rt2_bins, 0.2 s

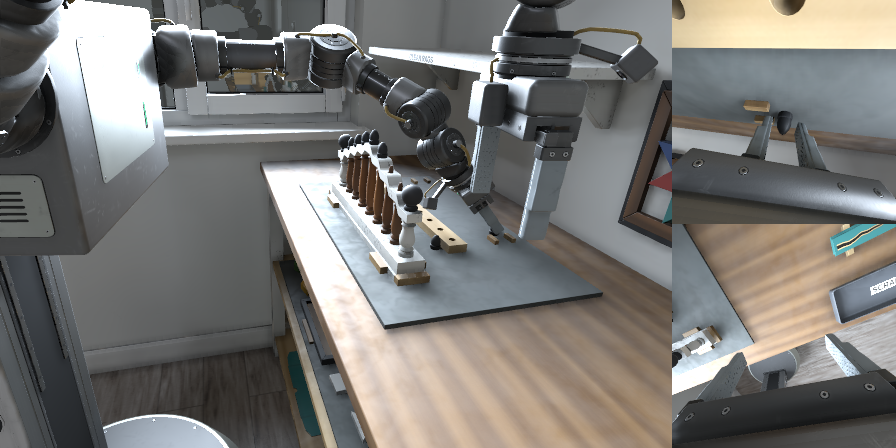R 578 -247 1034, 0 0 -100, 0 -100 0, 110. L 792 191 814, 64 -5 -77, 7 100 0, 32. Base. Camera 372 -642 1187, 9 91 -41, 100 -8 3

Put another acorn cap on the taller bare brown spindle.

0 128 128 128 128 128 128 0 128 128 128 128 128 128 180 128 128 128
